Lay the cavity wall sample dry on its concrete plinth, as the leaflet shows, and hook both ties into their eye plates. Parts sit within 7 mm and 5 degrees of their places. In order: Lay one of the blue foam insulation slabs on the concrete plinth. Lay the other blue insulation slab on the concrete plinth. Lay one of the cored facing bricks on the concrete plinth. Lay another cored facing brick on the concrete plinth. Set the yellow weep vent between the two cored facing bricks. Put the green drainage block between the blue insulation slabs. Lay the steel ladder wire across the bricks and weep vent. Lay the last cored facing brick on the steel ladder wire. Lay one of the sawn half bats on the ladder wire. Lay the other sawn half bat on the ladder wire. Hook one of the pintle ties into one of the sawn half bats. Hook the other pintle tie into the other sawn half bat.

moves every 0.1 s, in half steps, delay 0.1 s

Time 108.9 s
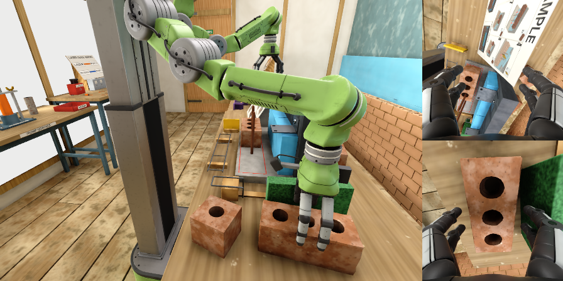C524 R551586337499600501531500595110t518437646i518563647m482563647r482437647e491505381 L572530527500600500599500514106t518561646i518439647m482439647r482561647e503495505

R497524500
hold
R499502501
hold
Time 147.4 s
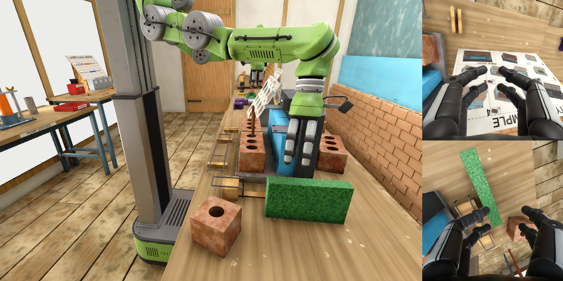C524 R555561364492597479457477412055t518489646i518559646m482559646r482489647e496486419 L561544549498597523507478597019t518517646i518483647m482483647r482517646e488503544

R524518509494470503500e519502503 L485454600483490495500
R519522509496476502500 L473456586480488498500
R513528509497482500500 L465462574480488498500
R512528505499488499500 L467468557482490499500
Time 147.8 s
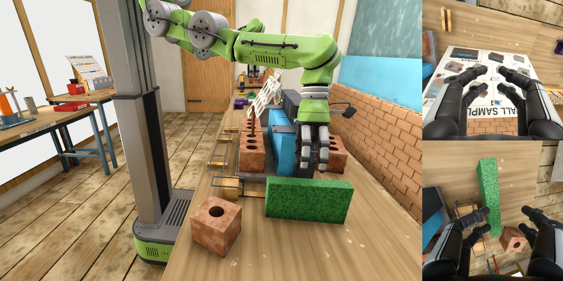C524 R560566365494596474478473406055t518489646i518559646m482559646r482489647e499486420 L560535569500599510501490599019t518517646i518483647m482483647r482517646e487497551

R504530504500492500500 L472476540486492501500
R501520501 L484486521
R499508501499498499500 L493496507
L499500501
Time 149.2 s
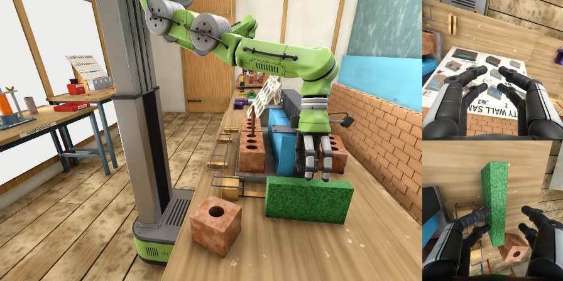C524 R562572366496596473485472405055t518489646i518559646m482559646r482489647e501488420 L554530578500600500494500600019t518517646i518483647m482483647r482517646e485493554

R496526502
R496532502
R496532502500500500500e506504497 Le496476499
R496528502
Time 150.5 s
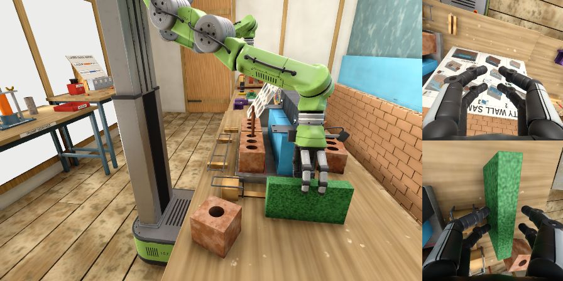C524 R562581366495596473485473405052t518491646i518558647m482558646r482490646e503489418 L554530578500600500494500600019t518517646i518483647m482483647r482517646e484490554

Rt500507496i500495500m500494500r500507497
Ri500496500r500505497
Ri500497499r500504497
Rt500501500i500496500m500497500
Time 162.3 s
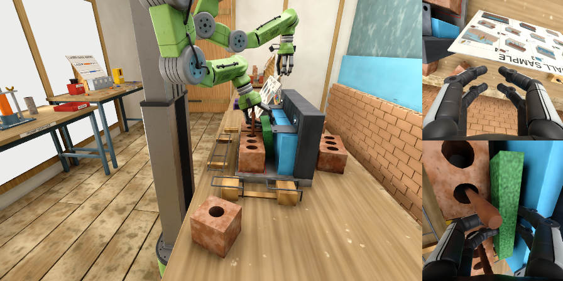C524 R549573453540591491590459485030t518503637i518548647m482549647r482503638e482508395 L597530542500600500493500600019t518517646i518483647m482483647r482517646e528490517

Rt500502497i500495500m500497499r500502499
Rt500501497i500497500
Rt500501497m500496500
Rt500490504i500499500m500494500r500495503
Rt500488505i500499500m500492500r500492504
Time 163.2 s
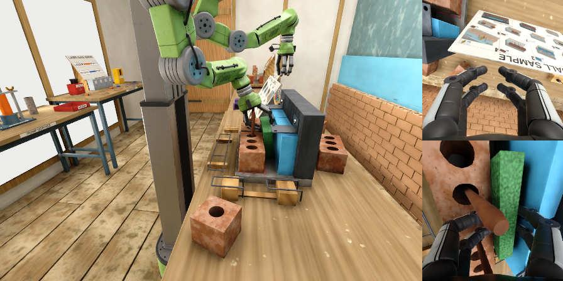C524 R549574453541591492590458485042t518490640i518548647m482549647r482494643e482508394 L597530542500600500493500600019t518517646i518483647m482483647r482517646e528490517

hold
hold
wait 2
R497496500
R494490500500502503500
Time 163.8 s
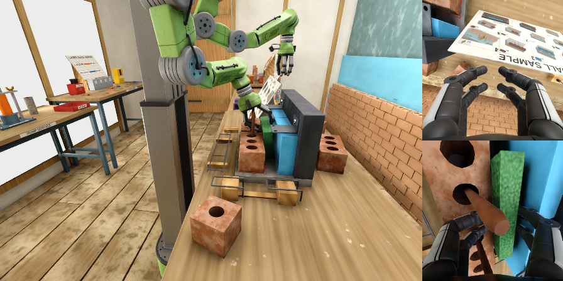C524 R549574453541591492590458485042t518491639i518549647m482549647r482487646e482508394 L597530542500600500493500600019t518517646i518483647m482483647r482517646e528490517

R493482502
R490474502t500501500
R485466502
R483460501t500500501m500494500
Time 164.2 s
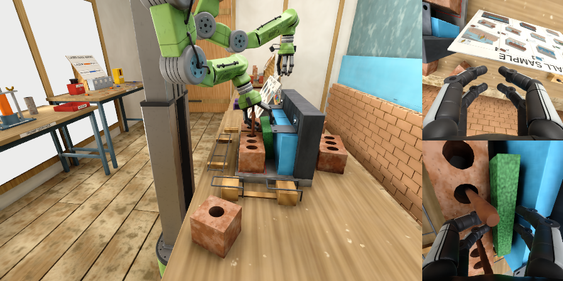C524 R549571453539591492590460484042t518491639i518549647m482545647r482487646e482508394 L598530542500600500493500600019t518517646i518483647m482483647r482517646e528490517

R483458501t500497504
R485462502t500497504r500499500
R489476501t500497504r500499501
Rt500497504r500499501
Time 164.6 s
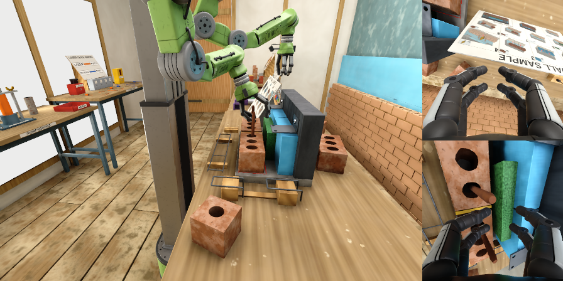C524 R545563454540591492590459484044t518489643i518549647m482540647r482487646e482505392 L597530542500600500493500600019t518517646i518483647m482483647r482517646e528490517

Rt500497503
hold
hold
R497482500500500503500t500487500i500478500m500487500r500487500
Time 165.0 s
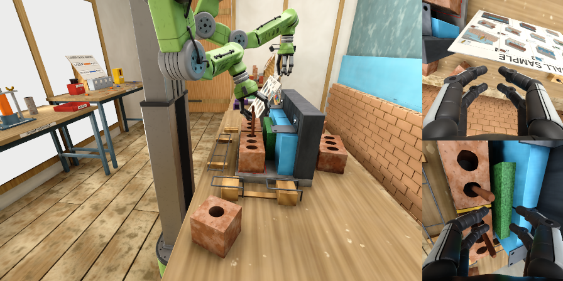C524 R545562454539591491590460484048t518486647i518549647m482540647r482486647e482505392 L597530542500600500493500600019t518517646i518483647m482483647r482517646e528490517

R492464500t500481500i500484500m500493500r500481500
R479450502499498504500t500478500i500493499m500501500r500478500
R463444505499498507500t500480500i500508499m500512500r500479500
R448450507501498511500i500511500m500512500r500485500
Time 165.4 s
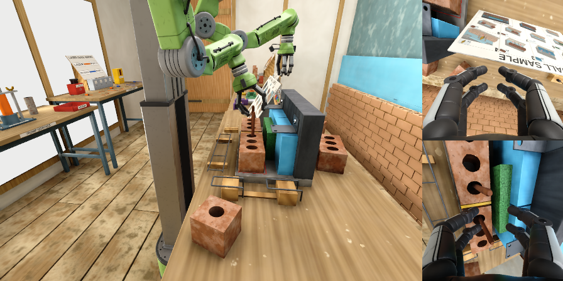C524 R542554454537593492591462485055t518466647i518536647m482535647r482467647e483503392 L597530542500600500493500600019t518517646i518483647m482483647r482517646e528490517

R437460510501500514500e514490494
R431478510502502515500t500497500e514498494
R431496513504502517500e515502492
R426520516505504518500
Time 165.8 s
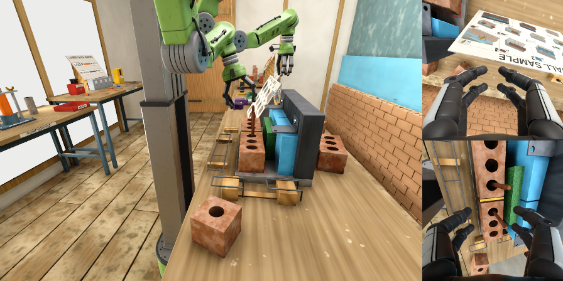C524 R529547456528596493594471484074t518455647i518545647m482545647r482455647e485501390 L597530542500600500493500600019t518517646i518483647m482483647r482517646e528490517

R422538521504506520500
R427550520504506520500
R436560517504504520500
R452570511502500518500
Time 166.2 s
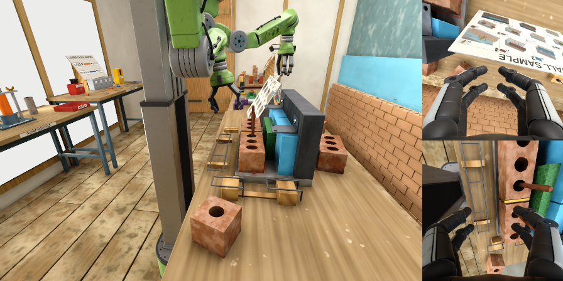C524 R513555460515599495597484480075t518455647i518545647m482545647r482455647e489503389 L597530542500600500493500600019t518517646i518483647m482483647r482517646e528490517

R469580504504498517500
R484592496505496515500
R493600493506496514500
R498594493506496511500
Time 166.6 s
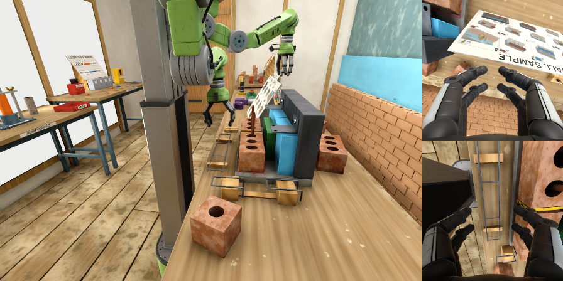C524 R508573461504600496598495482075t518455647i518545647m482545647r482455647e489508388 L597530542500600500493500600019t518517646i518483647m482483647r482517646e528490517

R501582493507496507500
R503566494
R501548496
R500526497501500501500
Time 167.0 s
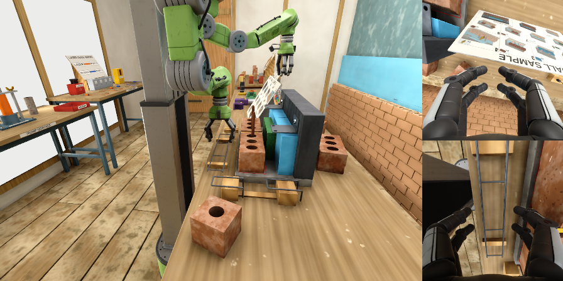C524 R508589460500600500599500484075t518455647i518545647m482545647r482455647e487511388 L597530542500600500493500600019t518517646i518483647m482483647r482517646e528490517

hold
hold
hold
hold
R500514500501500499500
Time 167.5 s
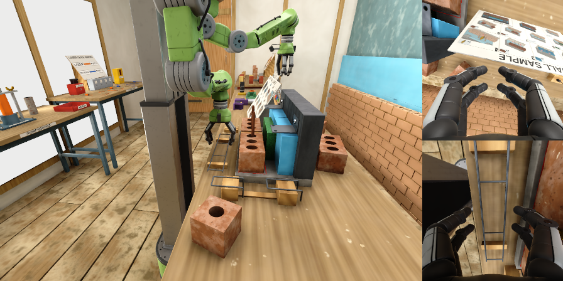C524 R508591460499600500599501484075t518455647i518545647m482545647r482455647e486512388 L597530542500600500493500600019t518517646i518483647m482483647r482517646e528490517

R500526500
R500534500
R500534500
R500528500
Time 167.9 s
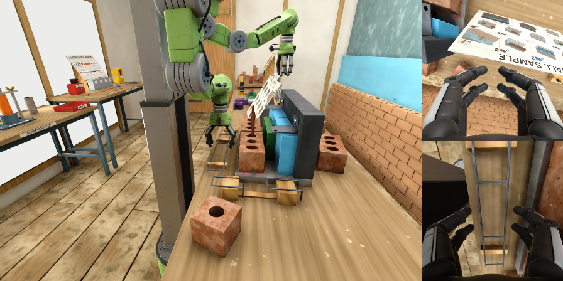C524 R508596460500600500599500484075t518455647i518545647m482545647r482455647e486513389 L597530542500600500493500600019t518517646i518483647m482483647r482517646e528490517

R500520500
R499512499
hold
hold
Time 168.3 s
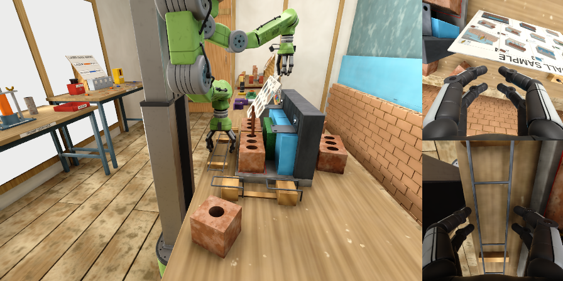C524 R509601460500600500599500484075t518455647i518545647m482545647r482455647e487514390 L597530542500600500493500600019t518517646i518483647m482483647r482517646e528490517

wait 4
R500498500
hold
hold
R497498500
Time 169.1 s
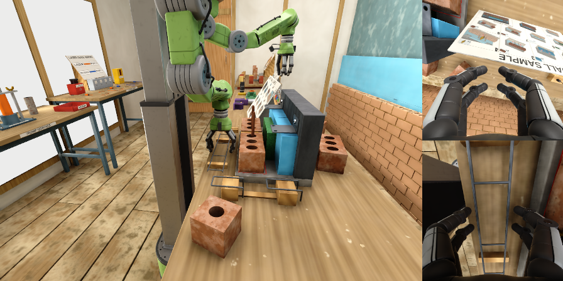C524 R509600460500600501599500484075t518455647i518545647m482545647r482455647e487514390 L597530542500600500493500600019t518517646i518483647m482483647r482517646e528490517

hold
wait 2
Rt500505500i500495500m500495500r500505500
Rt500511500i500489500m500489500r500511500
Rt500512500i500489500m500488500r500511500
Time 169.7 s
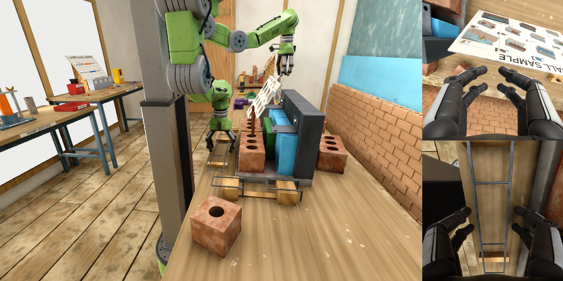C524 R508600460500600500599500484073t518456647i518545647m482544647r482456647e487514390 L597530542500600500493500600019t518517646i518483647m482483647r482517646e528490517

Rt500502499i500497499m500496499r500503499
Rt500504499i500493499m500492499r500507499
hold
Rt500506499i500493499r500508499
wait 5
R500496500
R499492499
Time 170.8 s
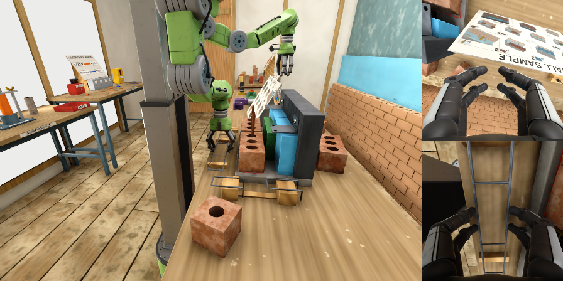C524 R508600460500600500599500484057t518464646i518537647m482536647r482464647e487514390 L597530542500600500493500600019t518517646i518483647m482483647r482517646e528490517

R499484499
R499478499
R500476500
R499476501
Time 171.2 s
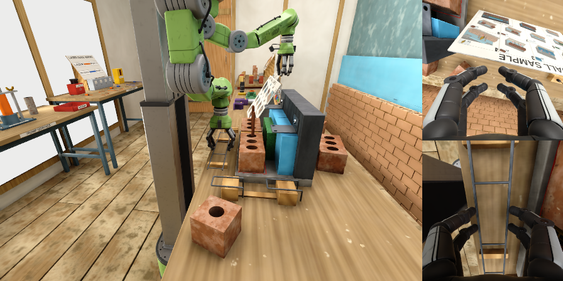C524 R509597460500600501599500484057t518464646i518537647m482537647r482464647e486513389 L597530542500600500493500600019t518517646i518483647m482483647r482517646e528490517

R497482500499500499500
hold
hold
hold
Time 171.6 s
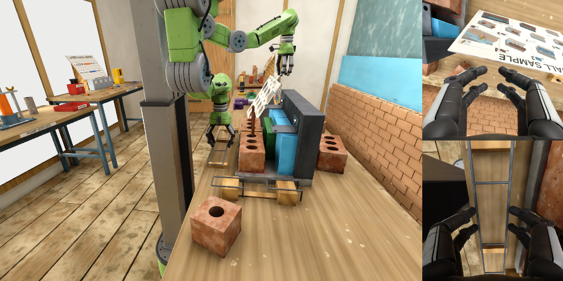C524 R508594460500600500599500484057t518464646i518537647m482537647r482464647e486512388 L597530542500600500493500600019t518517646i518483647m482483647r482517646e528490517

hold
hold
R497482500500502500500
R496466502501504501500
R490448505501512501500
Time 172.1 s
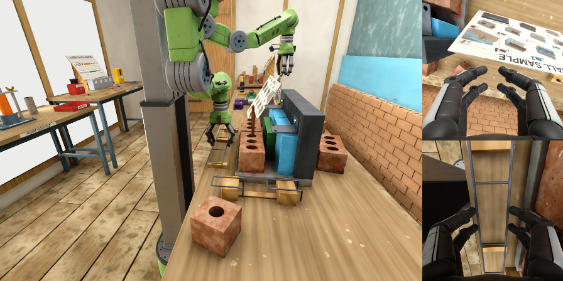C524 R508592460500600500599500483057t518464646i518537647m482537647r482464647e486512388 L597530542500600500493500600019t518517646i518483647m482483647r482517646e528490517

R486436506501520499500
R482424511501528499500
R479422511501532499500
R479424511503536500500
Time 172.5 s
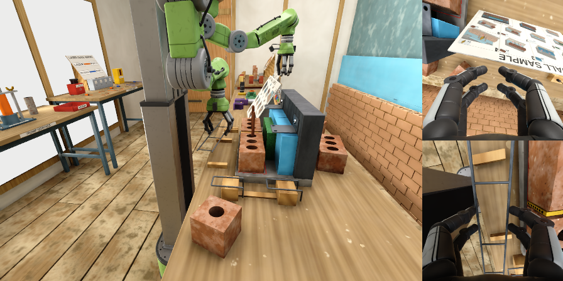C524 R506578461501600502595500468057t518464646i518537647m482537647r482464647e487510386 L597530542500600500493500600019t518517646i518483647m482483647r482517646e528490517

R481430509503538500500
R483436509503540500500
R486440509501538499500
R491444510503538500500
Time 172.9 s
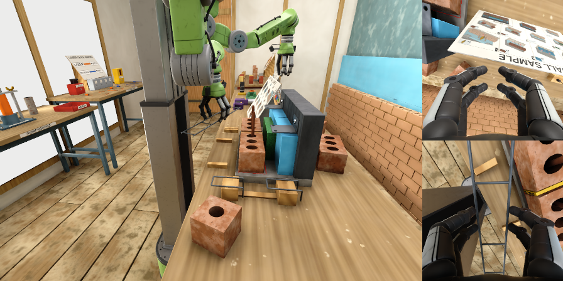C524 R502563464502600504582501443057t518464646i518537647m482537647r482464647e490508385 L597530542500600500493500600019t518517646i518483647m482483647r482517646e528490517

R493450507503538500500
R496456504501538501500
R500462506503538500500
R504466504503538500500
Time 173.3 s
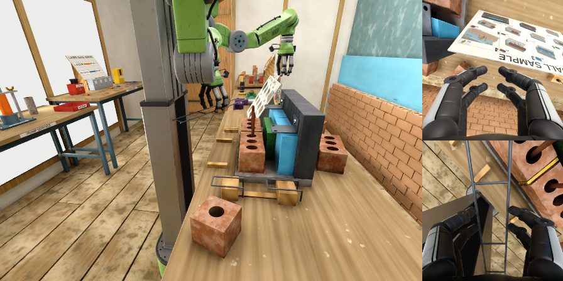C524 R501553465503600505563502422052t518466646i518534646m482534646r482467646e491507387 L597530542500600500493500600019t518517646i518483647m482483647r482517646e528490517

R507470501503538500500t500505500i500494499m500493499r500506499
R506482500503526500500t500499501i500501501m500502501r500498501
hold
hold
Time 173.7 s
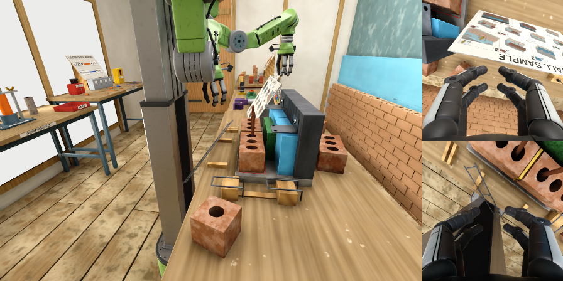C524 R503548466505600507544504410046t518469646i518531646m482530647r482470646e491506388 L597530542500600500493500600019t518517646i518483647m482483647r482517646e528490517

R499500499500500500500m500502500
Ri500501500r500499500
hold
hold
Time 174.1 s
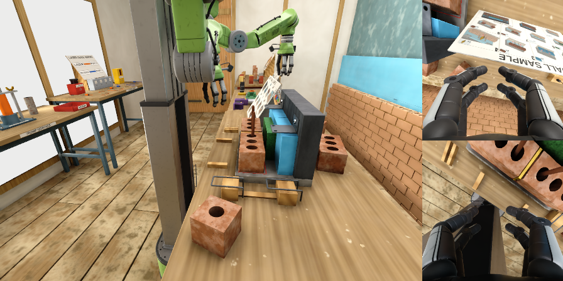C524 R503548466505600507544504410049t518468646i518532647m482532647r482468647e491506388 L597530542500600500493500600019t518517646i518483647m482483647r482517646e528490517

hold
hold
hold
hold
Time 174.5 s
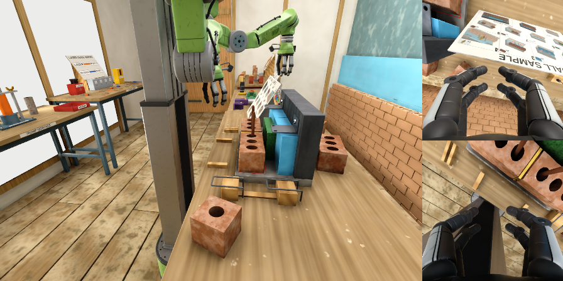C524 R503548466505600507544504410049t518468646i518532647m482532647r482468647e491506388 L597530542500600500493500600019t518517646i518483647m482483647r482517646e528490517

hold
B498500500
B490500500
B479500500
B468500500
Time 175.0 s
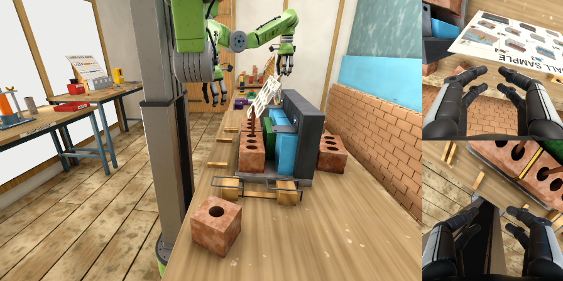C524 R502548466504600507544504410049t518468646i518532647m482532647r482468647e489506388 L597530542500600500493500600019t518517646i518483647m482483647r482517646e527490518

B458500500
B449500500
B443500500
B439500500
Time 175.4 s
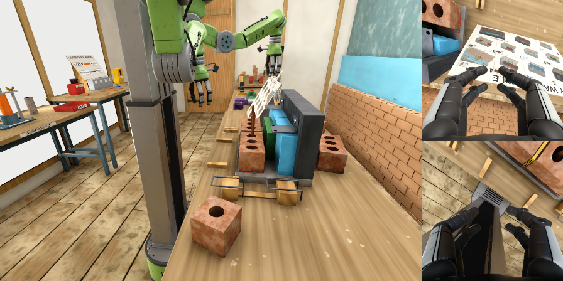C524 R485548468505600507544504410049t518468646i518532647m482532647r482468647e473506390 L580530545500600500493500600019t518517646i518483647m482483647r482517646e510490520

B436500500
B435500500
B437500500
B440500500
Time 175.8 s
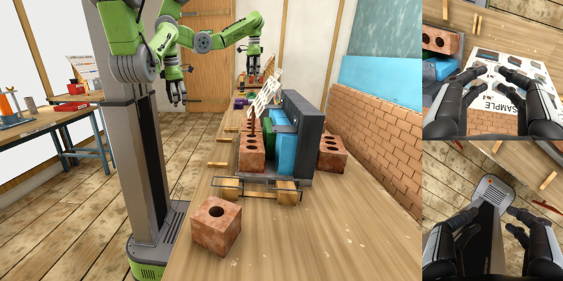C524 R459548472505600507544504410049t518468646i518532647m482532647r482468647e447506394 L553530549500600500493500600019t518517646i518483647m482483647r482517646e484490524

B445500500
B452500500
B461500500
B471500500
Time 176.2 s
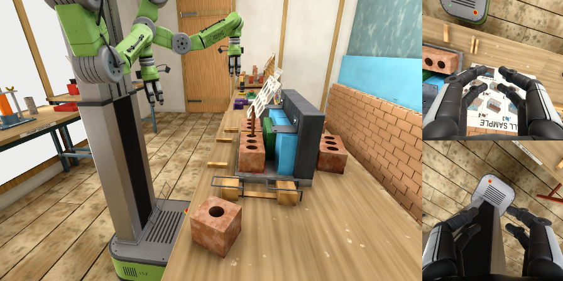C524 R435548476505600507544504410049t518468646i518532647m482532647r482468647e424506398 L529529552500600500493500600019t518517646i518483647m482483647r482517646e461490527

B483500500
B493500500
hold
hold
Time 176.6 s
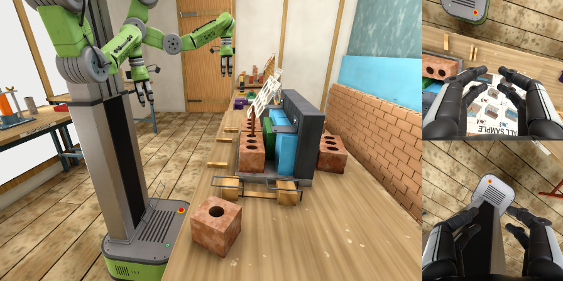C524 R426548477505600507544504410049t518468646i518532647m482532647r482468647e415506399 L521529554500600500493500600019t518517646i518483647m482483647r482517646e453490529

hold
hold
hold
R502500486500506500500 L491508492499504501500
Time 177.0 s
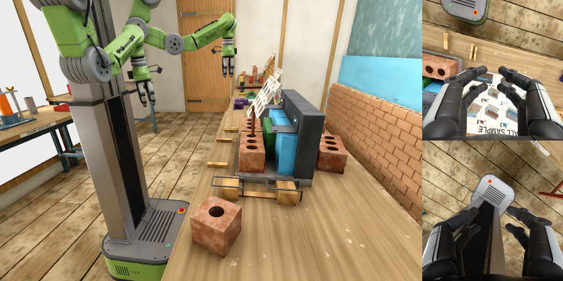C524 R428548477505600507544504410049t518468646i518532647m482532647r482468647e415506399 L522530553500600500493500600019t518517646i518483647m482483647r482517646e453490529

R516502471500514503500 L491524483497510506500
R528504458499520504500 L489540474495516509500
R534506447499524504500 L487550467493520510500e491508492
R537504439497530503500e448496474 L478564459494526513500e494500495
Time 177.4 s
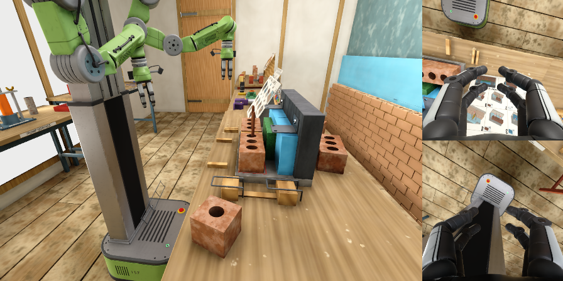C524 R430548472503600506536505407049t518468646i518532647m482532647r482468647e412505395 L520534550496600498500502600019t518517646i518483647m482483647r482517646e452492528

R537504436497534503500 L470570453492530515500
R534504436497538503500 L461576451489532515500
R531504439497538503500 L457576452489532515500
R531502442497538500500 L451578453488532516500
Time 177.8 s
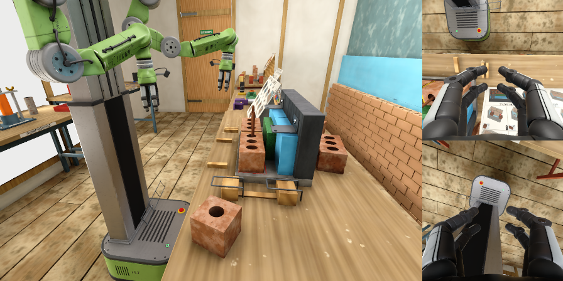C524 R439549457501600505509505401049t518468646i518532647m482532647r482468647e395503392 L513551539483598494523510597019t518517646i518483647m482483647r482517646e449496525

R533502443496538502500 L448578453488532516500
R531502442496538502500 L444574454488532516500
R531502442496536502500 L440572456487532518500
R530500441496536499500 L436570458487532518500
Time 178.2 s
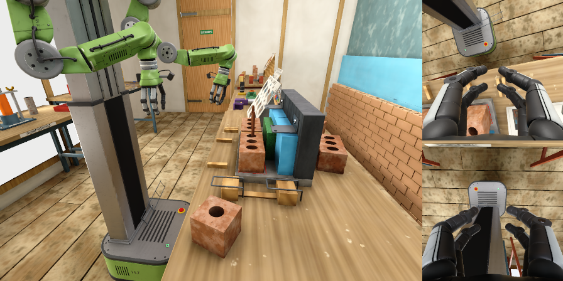C524 R445550446500600503485503401049t518468646i518532647m482532647r482468647e385501398 L503566531471595491541520589019t518517646i518483647m482483647r482517646e446500524

R530500441496538499500 L430568461485532516500
R528498439497538500500 L426566465485530516500
R528498439497536500500 L422564467485530516500
R527498444497532500500 L419562470485532516500
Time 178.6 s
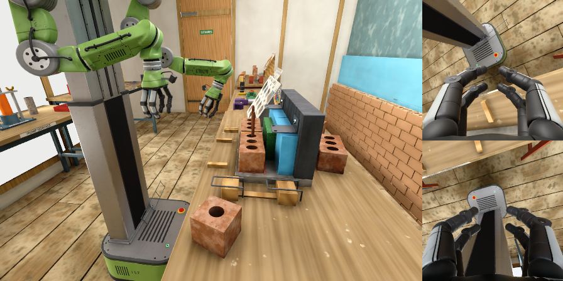C524 R451550434500600502459502409049t518468646i518532647m482532647r482468647e378500413 L488580522457590490556535575019t518517646i518483647m482483647r482517646e441505522

R526498451496530499500 L414560473487532518500
R519498461497524500500 L410556477485530519500
R514498470497516500500 L407552480484530518500
R508498483497508500500 L403548485484530518500
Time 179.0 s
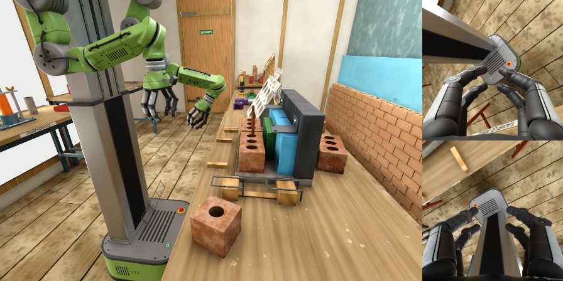C524 R456550424500600501440501420049t518468646i518532647m482532647r482468647e381501425 L470593516444582493566550556019t518517646i518483647m482483647r482517646e436509522

L400546490484528518500
L398542496484528518500
L395538499484528518500
Re506526503 L395534505482528519500e457522509
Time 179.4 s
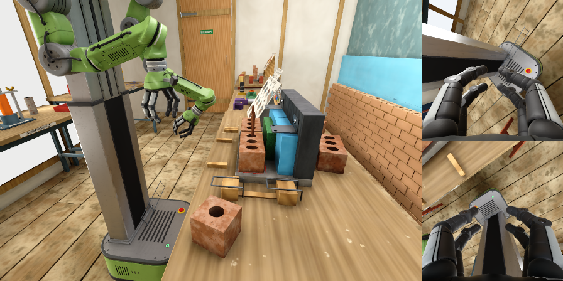C524 R457549421500600500437500422049t518468646i518532647m482532647r482468647e382502426 L446603514431572498568566532019t518517646i518483647m482483647r482517646e427513522

Re506528500 L394530509484526521500e472516504
L396526513485524519500
L400520517484524518500
L412514520485522516500
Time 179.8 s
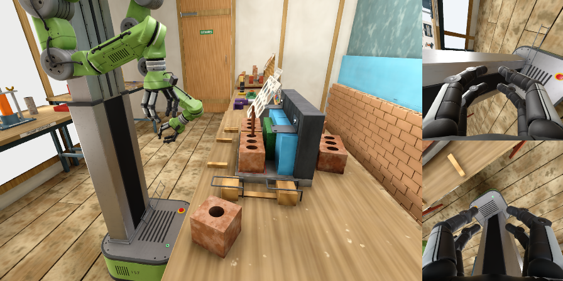C524 R457549421500600500437500422049t518468646i518532647m482532647r482468647e383505426 L426609516422563504562577513019t518517646i518483647m482483647r482517646e422515524

R500500500 L427510518488516513500
L443508515492512512500
L461504513495508509500
L480502507497506503500
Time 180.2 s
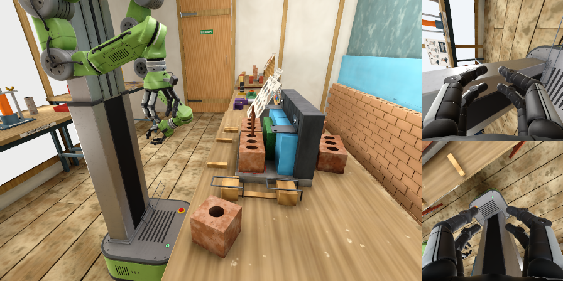C524 R457549421500600500437500422049t518468646i518532647m482532647r482468647e383505426 L410611519417554509555584498019t518517646i518483647m482483647r482517646e417516526

L493500502
L500500500500500500500
hold
hold
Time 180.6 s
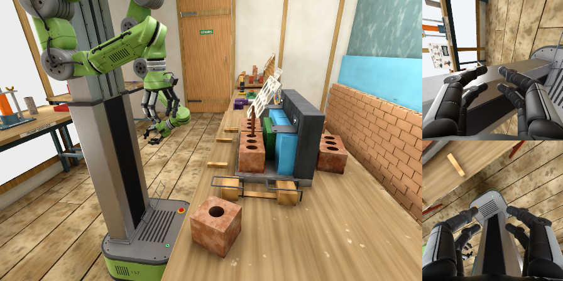C524 R457549421500600500437500422049t518468646i518532647m482532647r482468647e383505426 L407611520416553510553585496019t518517646i518483647m482483647r482517646e416516526

hold
hold
R503500500 L501500499
L503500497
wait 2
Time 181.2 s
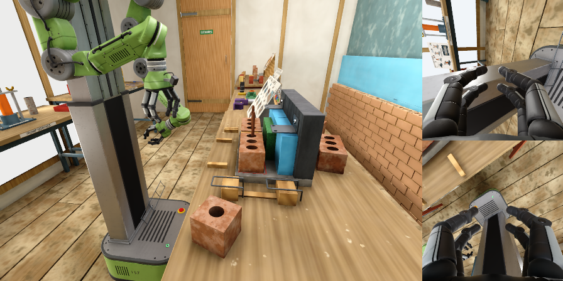C524 R458549421500600500437500422049t518468646i518532647m482532647r482468647e383505426 L407611520416553510553585496019t518517646i518483647m482483647r482517646e417516526

hold
R500502500 L500502500
R500506500e500498500 L500506500e493512502
R500512500 L500512500e492518503
R500518500 L500518500e494522500
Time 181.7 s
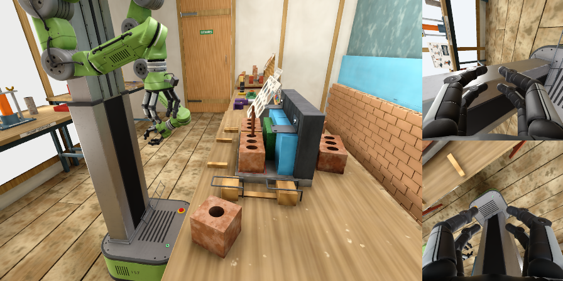C524 R458551421500600500437500422049t518468646i518532647m482532647r482468647e383505426 L407612520416553510553585496019t518517646i518483647m482483647r482517646e416517526

R501524501e500510500 L500524500e499526501
R501532501e500540500 L501532499e500532500
R500538500e500554500 L500538500e500538500
R501544499e499554501 L500544500e500544500
